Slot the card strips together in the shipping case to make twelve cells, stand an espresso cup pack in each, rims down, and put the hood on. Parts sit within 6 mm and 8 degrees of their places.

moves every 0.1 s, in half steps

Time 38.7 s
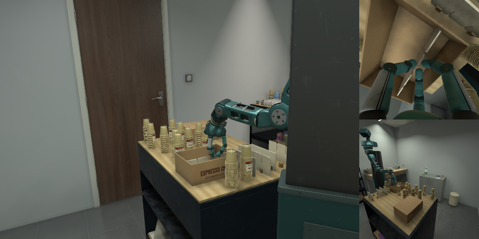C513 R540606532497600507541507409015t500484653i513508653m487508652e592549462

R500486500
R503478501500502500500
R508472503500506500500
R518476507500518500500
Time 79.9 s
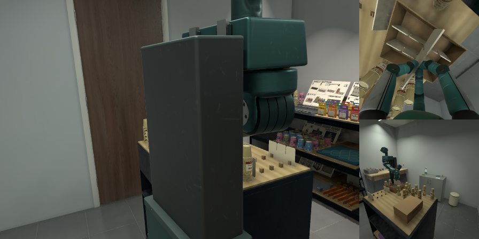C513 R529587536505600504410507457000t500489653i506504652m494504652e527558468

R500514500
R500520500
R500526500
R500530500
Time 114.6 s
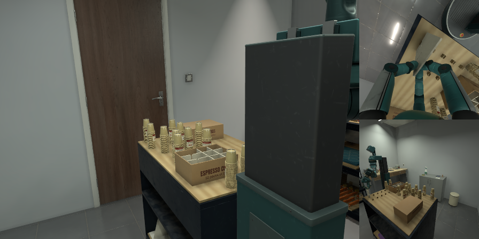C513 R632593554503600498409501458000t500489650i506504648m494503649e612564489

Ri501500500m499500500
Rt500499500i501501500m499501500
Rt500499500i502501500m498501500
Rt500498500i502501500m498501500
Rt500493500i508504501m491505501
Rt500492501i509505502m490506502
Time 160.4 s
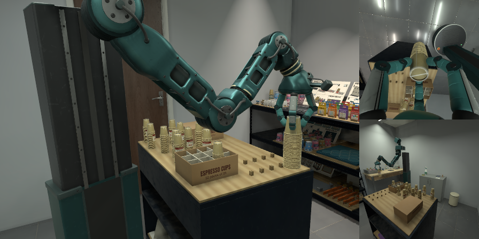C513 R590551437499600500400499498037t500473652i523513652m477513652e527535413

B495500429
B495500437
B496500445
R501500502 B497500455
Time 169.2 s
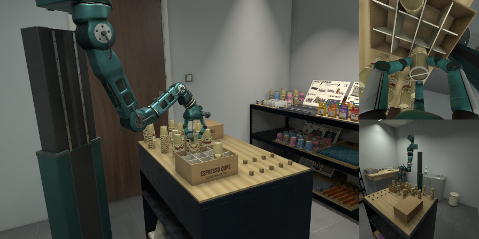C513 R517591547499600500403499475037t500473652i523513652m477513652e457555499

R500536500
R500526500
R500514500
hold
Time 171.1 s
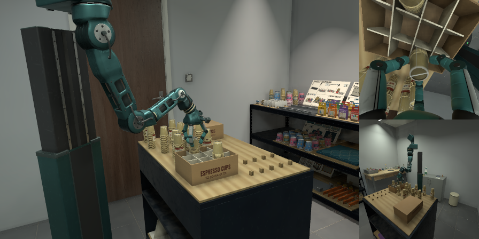C513 R517596547499600501403500475051t500466652i529517652m471517652e455555498

R498482501t500494500i505503500m495503500
R497462503
R490446513
R480442524
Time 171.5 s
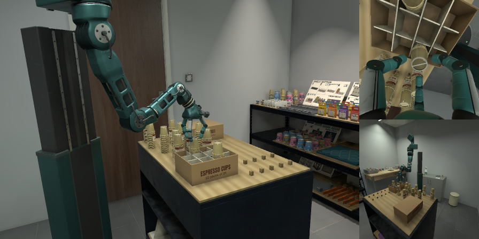C513 R516588549500600501403500475062t500461652i534520652m466519652e456555500

R462448543
R449462562
R439480570
R438494573
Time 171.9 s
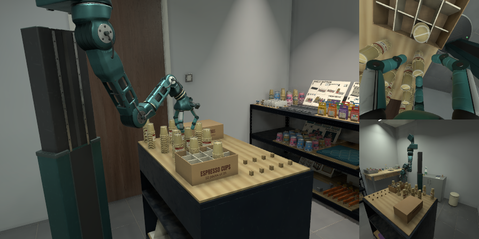C513 R505581562500600501403500475062t500460652i534520652m466520652e455553507

R447502563
R458504549
R475510528
R489514514
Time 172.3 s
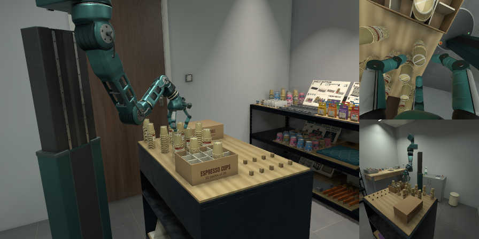C513 R498582571500600500403500475062t500460652i534520652m466520652e453551512

R497512503500500500500
hold
hold
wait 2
R499518498
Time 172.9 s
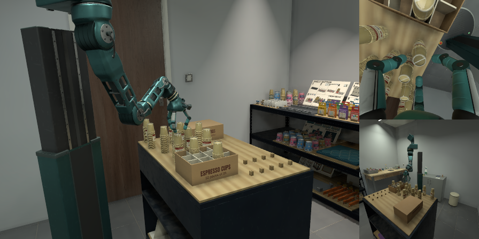C513 R498584571500600500403500475062t500460652i534520652m466520652e453551512

R499536498t500502500i498499500m502499500
R499548498t500501500
R500548500t500505499i492496498m507496498
R500544500t500503500i497498500m502499500
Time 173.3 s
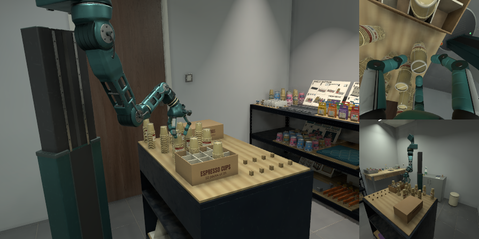C513 R497592571499600500403499475057t500462652i532518652m468518652e451552510

R500532500t500504500i495497499m505497499
R500518500t500500501i501501501m499501501
Rt500502500i496498500m504498500
Rt500499501i502501501m498501501
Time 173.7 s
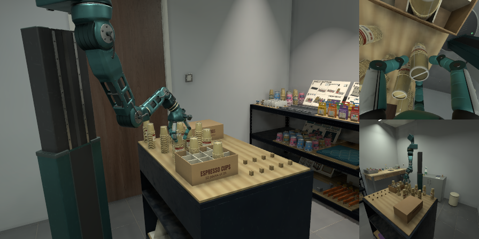C513 R498597571500600500403500475050t500466652i528516652m472516652e451553509

Rt500502500i499499500m501499500
Rt500504500i497498500m503498500
Rt500505500i496498500
Rt500505500i496498500m503498500
Rt500505500i496498500m503498500
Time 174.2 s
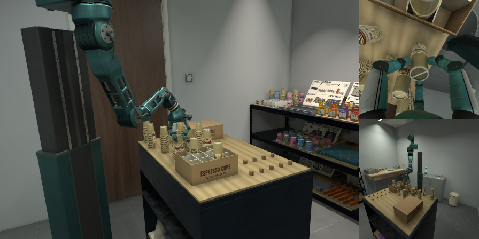C513 R498597571500600500403500475042t500470652i525515652m474515652e451553509

Rt500505500i496498500m503498500
Rt500501500i499500500m499500500
Rt500505498i494496498m506497498
Rt500510496i488493494m512493495
Rt500511495i486492493m514492494
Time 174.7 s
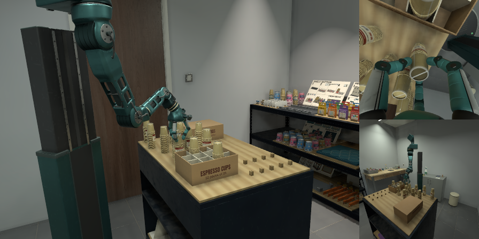C513 R498597571500600500403500475038t500473652i523513652m476514652e451553509

Ri486492494
Rm514492494
Rt500511496i485492494m515491494
Rm515491493
Ri485492493
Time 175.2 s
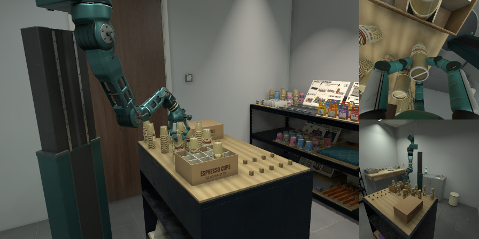C513 R498597571500600500403500475037t500474652i523513652m476514652e451553509

R502496499
R507480497
R518462492498502501500
R537440484496504502500
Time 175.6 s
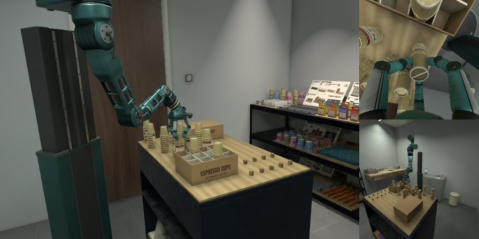C513 R499593570499600500403499475037t500473652i523513652m476514651e452552510

R554424478496506502500
R564412483496506502500
R568412490496508502500
R577424490496508500500
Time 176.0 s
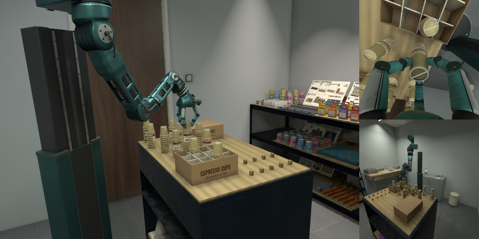C513 R511576566498600498402498480037t500473652i523513652m476514651e461547516

R587442484496508500500
R590468462497506497500
R586488438498506496500
R568498416501502497500
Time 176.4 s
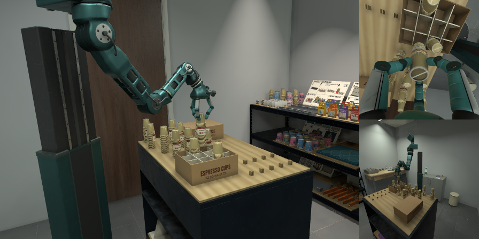C513 R529568559499600495401498485037t500473652i523513652m476514651e472541517

R548494407505500498500
R527494412506498499500
R514496428506496499500
R506508458
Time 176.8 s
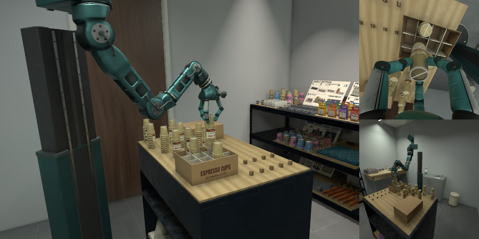C513 R537567541500600500401499484037t500473652i523513652m476514651e474545506

R502520486
R502518499
hold
R500500500
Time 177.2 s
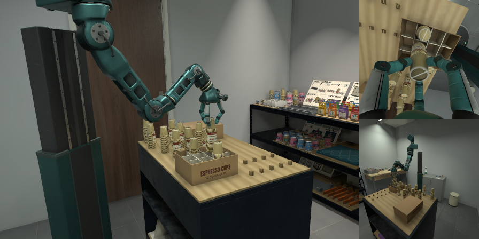C513 R537570540500600500401500483037t500473652i523513652m476514651e473546504

hold
hold
hold
hold
hold
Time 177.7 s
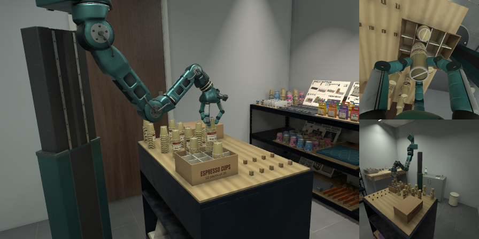C513 R537570540500600500401500483037t500473652i523513652m476514651e473546505

R499502498
R497506499
R497506499
R498506501
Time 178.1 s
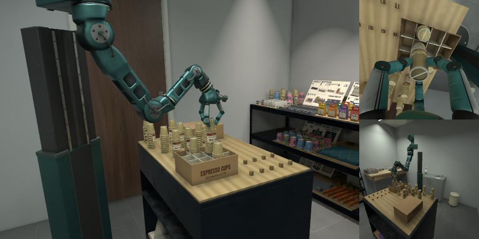C513 R537571539500600500401500483037t500473652i523513652m476514651e473547504

R500508500
R500510500
R500508500
R500506500
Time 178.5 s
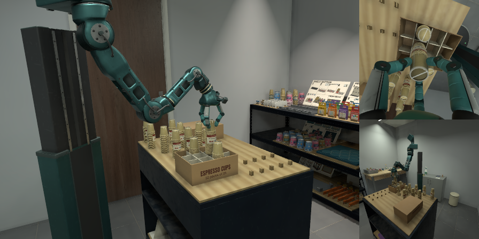C513 R537573540500600500401500483037t500473652i523513652m476514651e472547504

R500508500
R499510498
R499508498
hold
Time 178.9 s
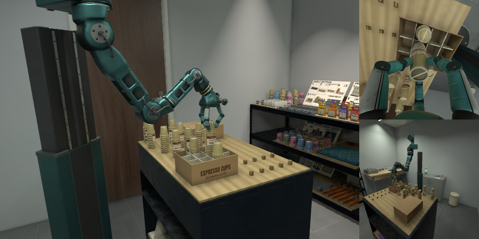C513 R537575539500600500401500483037t500473652i523513652m476514651e471548503

hold
hold
R500520500
R500544500501500502500
R500566500
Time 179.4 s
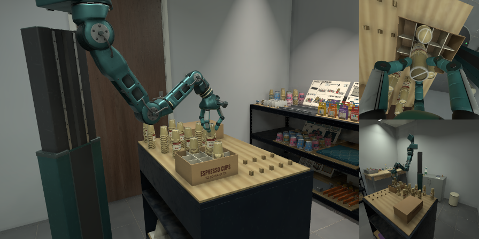C513 R537579539499600500401499483037t500473652i523513652m476514651e470549502

R502572499
R499566498
R499550498
R500536500
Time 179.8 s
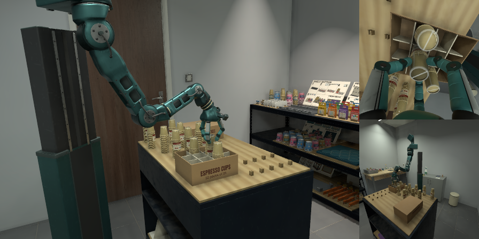C513 R537592539499600500401499483037t500473652i523513652m476514651e467551500

R500526500
R500514500
R500504500
hold
hold
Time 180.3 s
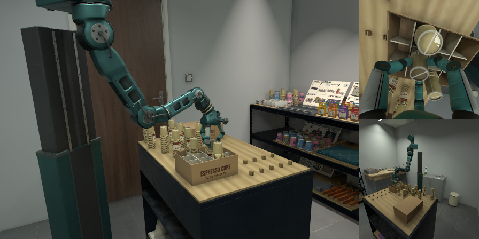C513 R537596539499600500401499483037t500473652i523513652m476514651e467551500

Rt500506498i492496497m508495497
Rt500501500i499500500m501500500
Rt500499500i501500500m499500500
Rt500498500i501501500m499501500
Rt500498500i501501500m498501500
Rt500497500i502501500m498501500
Rt500497500i503502500m497502500
Rm498501500
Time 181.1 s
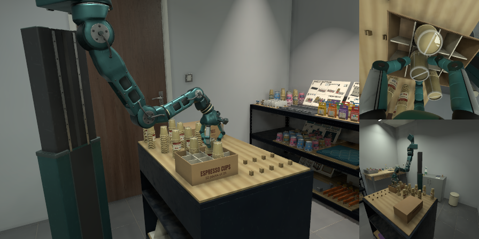C513 R537596539499600500401499483045t500469652i526515652m473516652e467551500

Rt500498500i502501500
Rt500498500i502501500m499501500
hold
hold
Rt500499500
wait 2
R500480500t500495500i505503500m495503500
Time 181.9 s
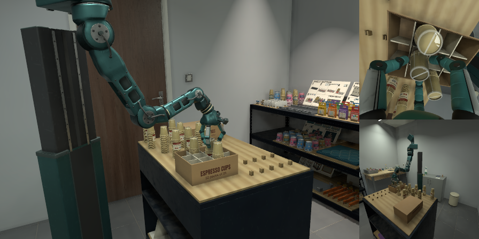C513 R537596539499600500401499483051t500466652i529517652m471517652e467551500

R498456501
R493436510
R482432523
R462450547500502500500
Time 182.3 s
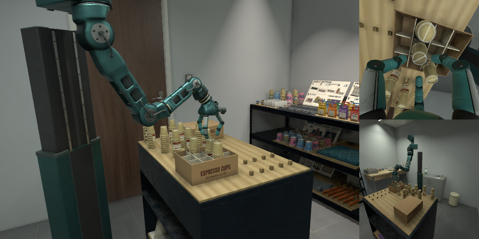C513 R534583542499600501401500483062t500461652i534520652m466520652e468550502

R443474569500504500500
R431494581500506500500
R429498586
R429500586500504500500
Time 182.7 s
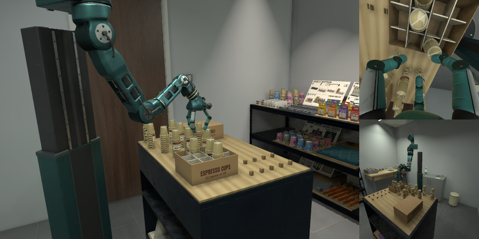C513 R520581559500600501401500486062t500461652i534520652m466520652e464549509

R431500585498504501500
R431500585500504500500
R431498585501504502500
R432498583501504502500
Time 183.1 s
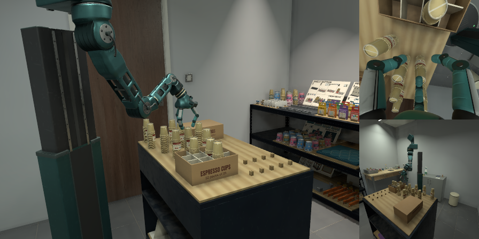C513 R506581577500600500401500490062t500461652i534520652m466520652e459546519

R434498579500504500500
R443502569500504500500
R454504555
R472510532
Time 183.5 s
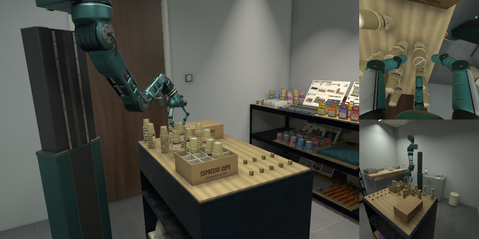C513 R495582591500600500400500492062t500461652i534520652m466520652e455541529

R487514515
R497512503
hold
hold
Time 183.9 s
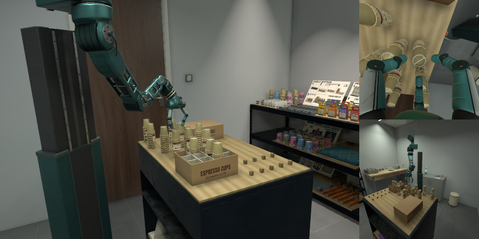C513 R494583592500600500400500492062t500461652i534520652m466520652e454540530

hold
hold
R500518500500502500500
R500536500t500502500i498499500m502499500
R499548498t500501500
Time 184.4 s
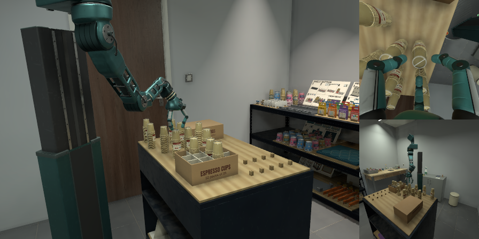C513 R494586592500600500400500493062t500461652i534520652m466520652e454540529

R500550500t500506499i492496499m507496499
R500544500t500503500i498499500m502499500
R500532500t500505499i494497499m505497499
R499516498t500499501i501501501m499501501
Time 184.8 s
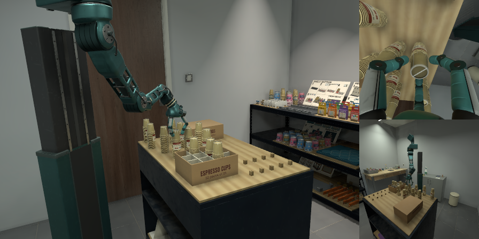C513 R494595592499600500400499493052t500465652i529517652m470517652e454541529

hold
R500500500
Rt500503500i497499500m502499500
Rt500505500i495497500m504497500
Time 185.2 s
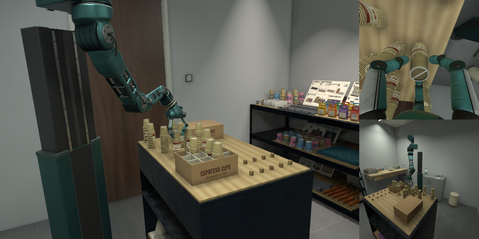C513 R494597592500600500400500493051t500466653i529517653m470517652e454541528

Rt500505500
Rt500505500i495497500m504498500
Rt500505500i495497500m504498500
Rt500505500i495497500m504497500
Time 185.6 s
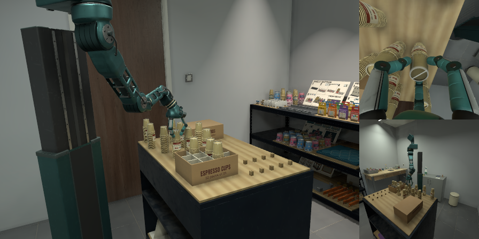C513 R494597592500600500400500493041t500472653i524514653m474515653e454541528

Rt500502499i497498499m503498499
Rt500507497i490494495m509495496
Rt500512495i484491492m515491493
Rt500513494i483490491m517490492
